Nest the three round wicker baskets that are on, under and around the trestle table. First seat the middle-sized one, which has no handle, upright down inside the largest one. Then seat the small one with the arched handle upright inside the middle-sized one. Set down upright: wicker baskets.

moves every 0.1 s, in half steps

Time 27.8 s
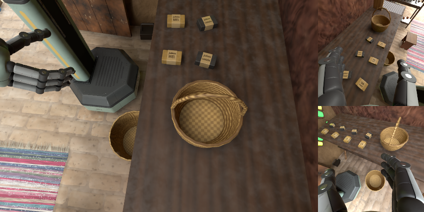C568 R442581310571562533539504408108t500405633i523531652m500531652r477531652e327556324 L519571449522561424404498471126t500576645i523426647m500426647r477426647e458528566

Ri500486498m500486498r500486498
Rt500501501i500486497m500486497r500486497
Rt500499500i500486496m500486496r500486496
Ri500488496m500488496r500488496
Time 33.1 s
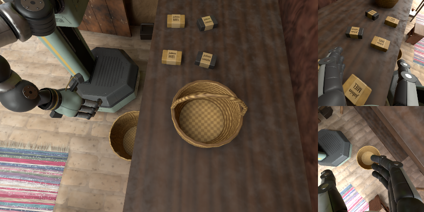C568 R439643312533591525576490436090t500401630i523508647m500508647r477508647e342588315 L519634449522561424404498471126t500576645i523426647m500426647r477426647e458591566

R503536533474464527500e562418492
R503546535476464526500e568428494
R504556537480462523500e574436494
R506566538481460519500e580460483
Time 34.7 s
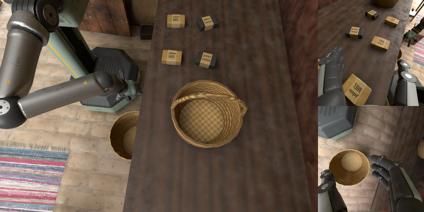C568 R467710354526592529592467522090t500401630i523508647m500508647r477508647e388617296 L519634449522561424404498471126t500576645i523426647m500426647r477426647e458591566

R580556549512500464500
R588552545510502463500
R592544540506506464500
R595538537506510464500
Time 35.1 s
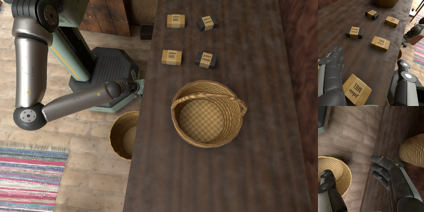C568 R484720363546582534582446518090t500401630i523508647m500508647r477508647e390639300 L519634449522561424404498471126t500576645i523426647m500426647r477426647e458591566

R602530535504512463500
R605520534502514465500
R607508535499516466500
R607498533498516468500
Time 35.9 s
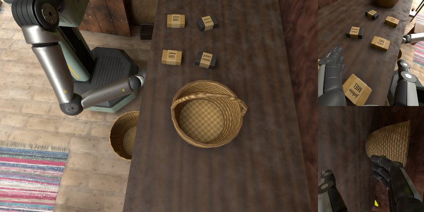C568 R532720379585549519549413504090t500401630i523508647m500508647r477508647e402676325 L519634449522561424404498471126t500576645i523426647m500426647r477426647e458591566

R594442534497514472500
R584438533498514474500
R571434527498514476500
R560436523498512480500
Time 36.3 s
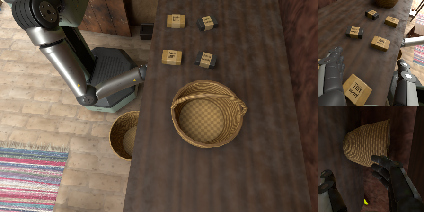C568 R550707386594533509533406501090t500401630i523508647m500508647r477508647e414683339 L519634450522561424404498471126t500576645i523426647m500426647r477426647e458591567

R552438520498510482500
R546440520498508482500
R527462514499506489500
R509484505
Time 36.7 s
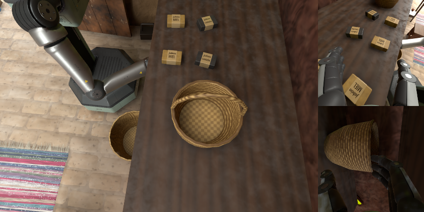C568 R558698389597525504525403501090t500401630i523508647m500508647r477508647e422684346 L519634450522561424404498471126t500576645i523426647m500426647r477426647e458591567

hold
hold
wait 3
R501498498
hold
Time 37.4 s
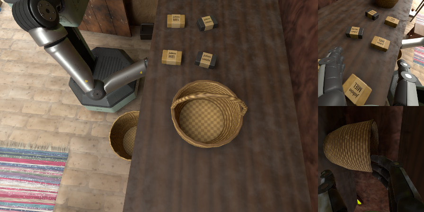C568 R558697389597525504525403501090t500401630i523508647m500508647r477508647e422684346 L519634450522561424404498471126t500576645i523426647m500426647r477426647e458591567

R499498497
hold
hold
R517500500e520494503
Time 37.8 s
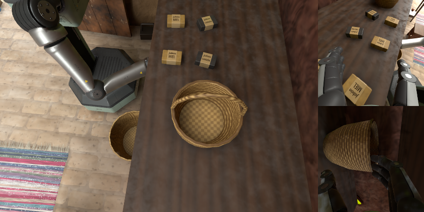C568 R559698389597525504525403501090t500401630i523508647m500508647r477508647e422684346 L519634450522561424404498471126t500576645i523426647m500426647r477426647e458591567

R539502498
R551504499
R556506498
R556504496
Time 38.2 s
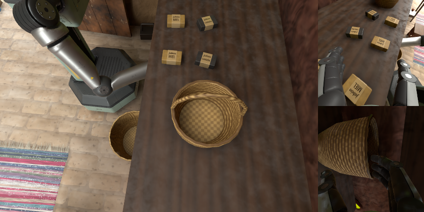C568 R571699389597525504525403501090t500401630i523508647m500508647r477508647e430682350 L519634450522561424404498471126t500576645i523426647m500426647r477426647e458591567

R554504495
R543506498
R532510498499500504500
R520518498499500508500
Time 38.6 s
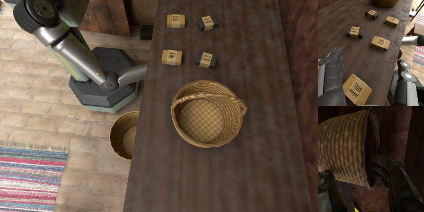C568 R580701388596526504526404501090t500401630i523508647m500508647r477508647e438680355 L519634450522561424404498471126t500576645i523426647m500426647r477426647e458591567

R509522499499500510500
R502526501501500511500
R503524499501500511500
R503522499499500510500
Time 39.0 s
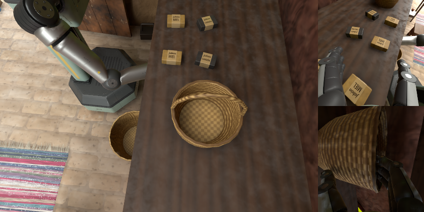C568 R581707388594534504534406501090t500401630i523508647m500508647r477508647e440679357 L519634450522561424404498471126t500576645i523426647m500426647r477426647e458591567

R503520499499500510500
R500512500
hold
hold
hold
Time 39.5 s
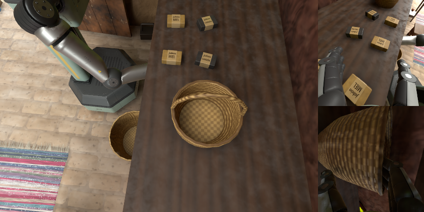C568 R581710388593537503537407502090t500401630i523508647m500508647r477508647e442678358 L519634450522561424404498471126t500576645i523426647m500426647r477426647e458591567

R494500498t500527515i500497500m500497500r500497500
R490500499t500528515i500496500m500496500r500496500
R488500498i500496500m500496500r500496500
R488500498t500515505
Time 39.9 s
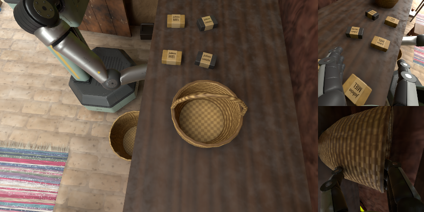C568 R579710388593538503538407502064t500423643i523506647m500505647r477505647e440679357 L519634450522561424404498471126t500576645i523426647m500426647r477426647e458591567

R488498498500500500500t500513503i500499500m500499500
R487500500t500514502
R488500498500500500500t500515502
R488500498t500516501r500499500
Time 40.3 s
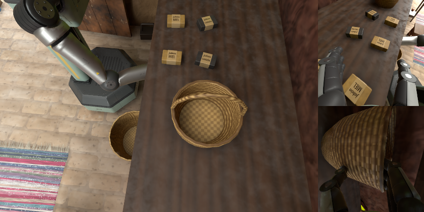C568 R577711388592539503539408502054t500434644i523507647m500505647r477505647e438680356 L519634450522561424404498471126t500576645i523426647m500426647r477426647e458591567

R488500498t500517501
R489500501t500516500
R489500501t500514500r500499499e496500492
R489500501t500513501
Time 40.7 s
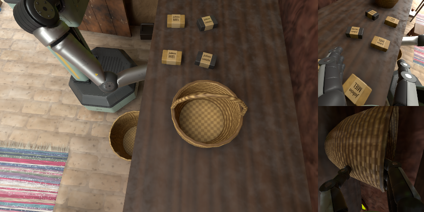C568 R574711388592540503540408502044t500444644i523507648m500506647r477506647e437680354 L519634450522561424404498471126t500576645i523426647m500426647r477426647e458591567

R488500498t500512501
R488500498
R488500498501500498500t500510501
R490500499i500495498m500496499r500496499
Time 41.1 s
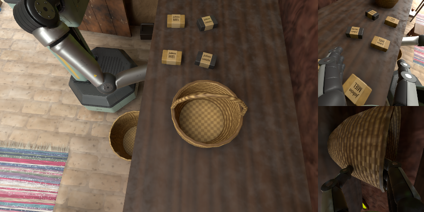C568 R572711388592540503540408502040t500449645i523507648m500506647r477506647e435681353 L519634450522561424404498471126t500576645i523426647m500426647r477426647e458591567

R489500501t500518500i500490496m500491496r500492497
R487500500t500526497i500486493m500487493r500488494
R487502500t500527497m500488494r500488494
R490502499t500526496i500490496m500490496r500489495
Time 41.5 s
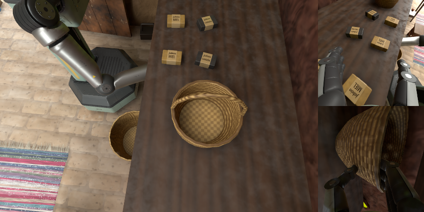C568 R570713388591540503540409502015t500463644i523496642m500496642r477497643e433682352 L519634450522561424404498471126t500576645i523426647m500426647r477426647e458591567

R490496499t500521496i500492498m500492498r500490497
R490494499t500518496i500493499
R492494499t500518496
Rt500519496
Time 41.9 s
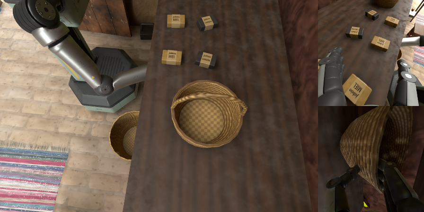C568 R568712388592540503540408502010t500466644i523494644m500494643r477494643e431682351 L519634450522561424404498471126t500576645i523426647m500426647r477426647e458591567

hold
R500496500i500494497
R496496501
R475492498
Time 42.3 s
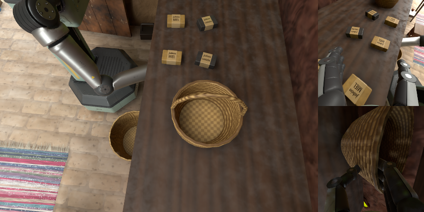C568 R568712388592540503540408502009t500467644i523495644m500494643r477494644e431682351 L519634450522561424404498471126t500576645i523426647m500426647r477426647e458591567

R453488496
R429486490
R414486485t500518495
R405486476500500494500e423500448
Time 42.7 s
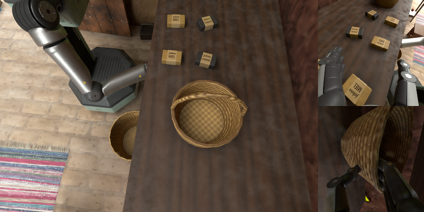C568 R552710385592540503540408502009t500468644i523495644m500494644r477495644e420684344 L519634450522561423404498471126t500576645i523426647m500426647r477426647e458591567

R401486468e418492442
R401488462502502494500e416486442
R402488458502502494500
R403488456500502494500
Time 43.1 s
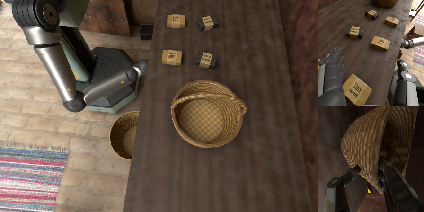C568 R530708377592538503538408501008t500468643i523495644m500494644r477495644e402681331 L519634449522561424404498471126t500576645i523426647m500426647r477426647e458591567

R403488456500502494500
R405490457500502494500t500518495i500495497m500495498r500494497
R404488454500502494500
R405490457500502494500e432436451
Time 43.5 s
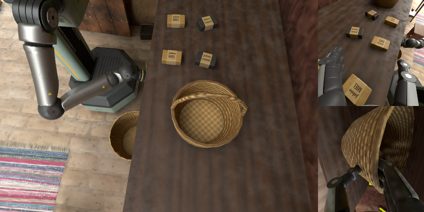C568 R509706367593537502537407501008t500469643i523495644m500494644r477495644e384671319 L519634449522561424404498471126t500576645i523426647m500426647r477426647e458591567

R405490457
R405494457499502496500
R404496454501504496500
R406498455501506498500
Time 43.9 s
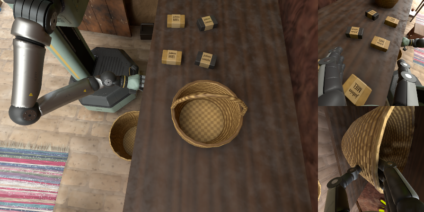C568 R488705358593536500536407500008t500469643i523495644m500494644r477495644e372653309 L519634449522561424404498471126t500576645i523426647m500426647r477426647e458591566

R405500457501506498500
R402504458500506500500
R403508456499508502500
R405514457498510506500
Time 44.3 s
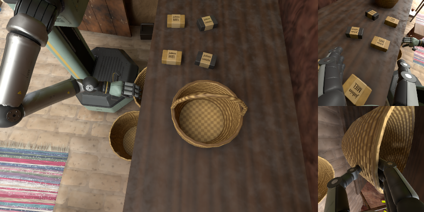C568 R467706349592540496540408498007t500469643i523495644m500495644r477495644e370634302 L519634449522561424404498471126t500576645i523426647m500426647r477426647e458591566

R407520457499510508500
R406526459501512511500
R407534462501514515500e510480495
R411542463502518518500e503494499
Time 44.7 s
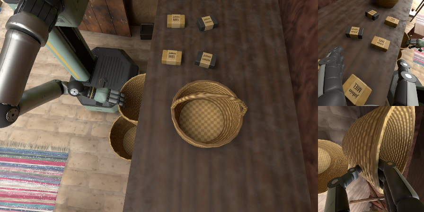C568 R447713341585551489551414493007t500470643i523495644m500495644r477495644e374625299 L519634449522561424404498471126t500576645i523426647m500426647r477426647e458591566

R416548463502518520500e497500501
R420550462502518520500e490502503
R426550464504518520500e492502504
R439546468505518516500e492506504
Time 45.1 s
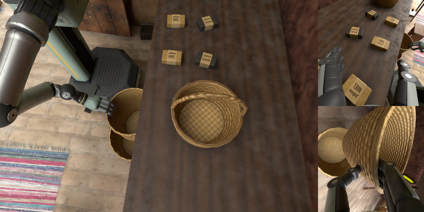C568 R432723334575563481561422485007t500470643i523495644m500495644r477495644e374624298 L519634449522561424404498471126t500576645i523426647m500426647r477426647e458591566

R453544471502516511500t500517495i500495498e489510502
R468536476501514509500
R478526484502510507500
R489512490501506503500i500494497r500495498
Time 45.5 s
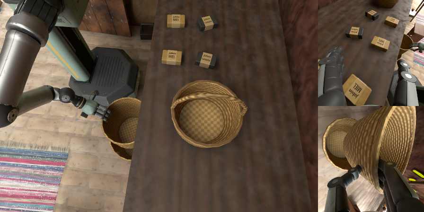C568 R424732328567570476566429476006t500471643i523496645m500495645r477495644e372625299 L519634449522561424404498471126t500576645i523426647m500426647r477426647e458591566

hold
hold
R499496502499500496500
hold
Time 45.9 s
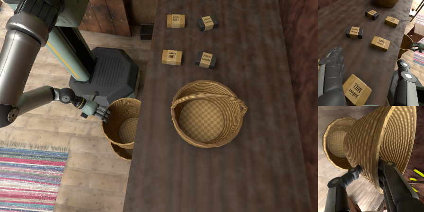C568 R424732328567570475566429475006t500472643i523496645m500495645r477495645e372625299 L519634449522561424404498471126t500576645i523426647m500426647r477426647e458591566

Rt500516495r500494497
hold
R500498500497500497500
R499510497499500497500
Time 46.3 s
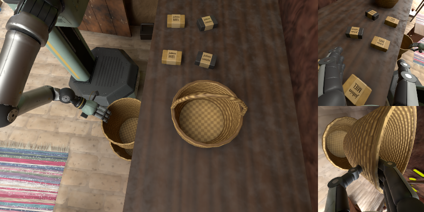C568 R424732328567570475566428476006t500472642i523496645m500495645r477495645e372626299 L519634449522561424404498471126t500576645i523426647m500426647r477426647e458591566

R498530495500500500500
R496554492501500503500
R499574491502500505500
R499584491502500505500
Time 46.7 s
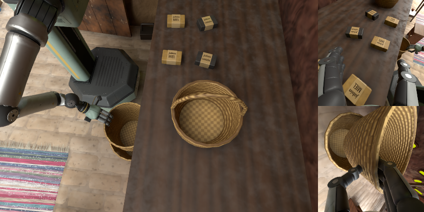C568 R423747326564573476568431475005t500472642i523496645m500495645r477495645e368632301 L519634449522561424404498471126t500576645i523426647m500426647r477426647e458591566

R500588494501500503500
R501586496501500503500
R503584499
R502584501
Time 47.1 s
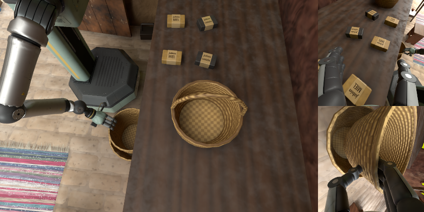C568 R424764325562574477570433474005t500472642i523496645m500495645r477495645e361645308 L519634449522561424404498471126t500576645i523426647m500426647r477426647e458591566

R502580501502500501500
R503572499501500503500
R505558498501500504500
R505548498502500505500
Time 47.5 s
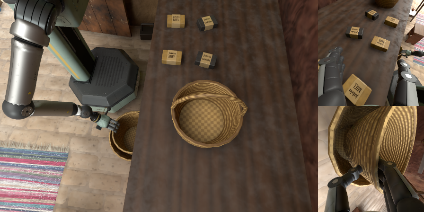C568 R425782325560577478572436473005t500472642i523496645m500495645r477495645e359658316 L519634449522561424404498471126t500576645i523426647m500426647r477426647e458591566

R508542496502500507500e518522508
R508540496503500510500e521518505
R510538495504500512500
R509534499506500515500
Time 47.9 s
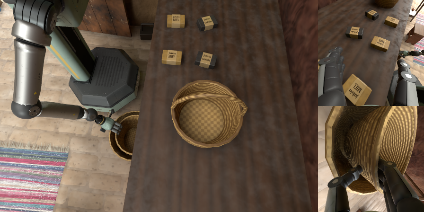C568 R427792324553583480577444471005t500473642i523496645m500495645r477495645e364662318 L519634449522561424404498471126t500576645i523426647m500426647r477426647e458591566

R507528498506498519500
R505522498509498522500
R505522498510500527500
R503522499511500529500t500515495m500495497
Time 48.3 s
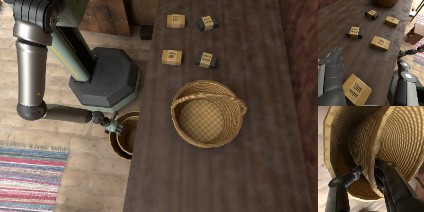C568 R428798324537592487586461468002t500475642i523496645m500495645r477495645e369663316 L519634449522561424404498471126t500576645i523426647m500426647r477426647e458591566

R505522498510500531500
R503520497509500529500
R503516499511500525500
R500512500507500522500
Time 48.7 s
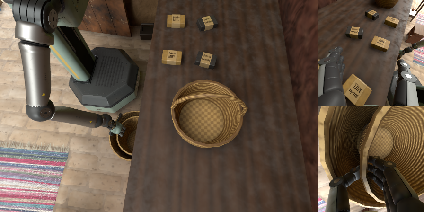C568 R428803323518598494592481466001t500476642i523496645m500495644r477495644e376665316 L519634449522561424404498471126t500576645i523426647m500426647r477426647e458591566

R500508500507500517500
R500504500504500512500
hold
hold
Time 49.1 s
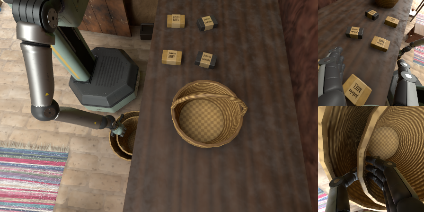C568 R428804323511599496593489465001t500476642i523495645m500495644r477494644e380667317 L519634449522561424404498471126t500576645i523426647m500426647r477426647e458591566

Rm500496498
hold
hold
R499500502501500503500
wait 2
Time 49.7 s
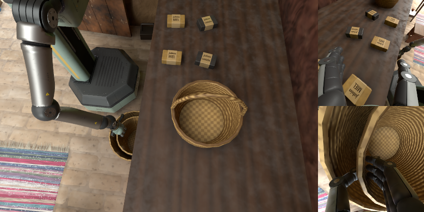C568 R428804324510599497593490465001t500476642i523495645m500495644r477494644e380668317 L519634449522561424404498471126t500576645i523426647m500426647r477426647e458591566

hold
Rt500498504i500511504m500512505r500512505
Rt500502504m500513506r500513506
Rt500503503i500512504m500513505r500513505
Rt500501504i500511503m500511503r500511503
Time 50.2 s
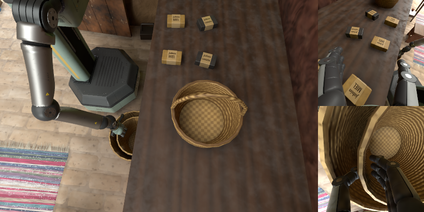C568 R428804324509599497593490465014t500476646i523507649m500508650r477507650e380668317 L519634449522561424404498471126t500576645i523426647m500426647r477426647e458591566

Rt500499502i500510502m500509501r500509501
Rt500497501i500509502m500509501r500509501
Rt500496498i500507501m500508501r500508501
Rt500495496
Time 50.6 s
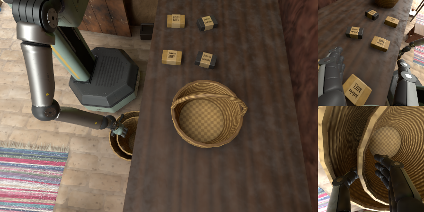C568 R428804324509599497593490465027t500473646i523517651m500518651r477517651e380668317 L519634449522561424404498471126t500576645i523426647m500426647r477426647e458591566

Rt500499497i500503499m500503499r500503499
Rt500501499i500506499m500505499r500506499
Rt500503500i500506499m500506499r500506499
Ri500506499m500506499r500506499
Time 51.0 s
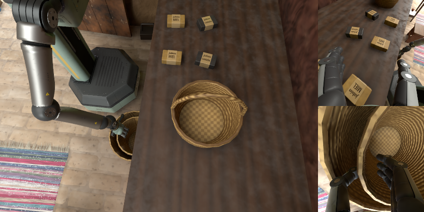C568 R428804324509599497593490465033t500473645i523523650m500523650r477523650e380668317 L519634449522561424404498471126t500576645i523426647m500426647r477426647e458591566

Rt500501500i500503498m500504498r500503498
R499490502m500501498e503492499 L497492501e500492500
R499478502i500499498m500499498r500499498e503480499 L497480501e500480500
R500466500m500498498r500498498e502468501 L497466501e501466498
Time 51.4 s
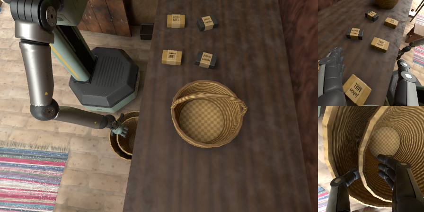C568 R428801324509599497593490465033t500474645i523524648m500524648r477524648e380665317 L519631449522561424404498471126t500576645i523426647m500426647r477426647e458589566

R498456499i500499499e498458499 L497454501e501458498
R498446499m500499499e498450495 L498444499e501454498
R500448500e498452495 L500448500e501456498
R500458500e500460500 L499458502e501460498
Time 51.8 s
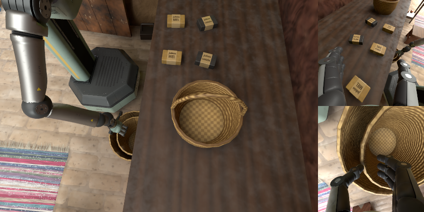C568 R428791324510599497593490465032t500474645i523523647m500523647r477523647e380655316 L519621449522561424404498471126t500576645i523426647m500426647r477426647e458580566

R500462500e501462503 L497462501e500462500
R500460500e502462501 L497460501e502462501
R498460499e500460500 L497460501e501460498
R498460499e500460500 L499460502e501460498
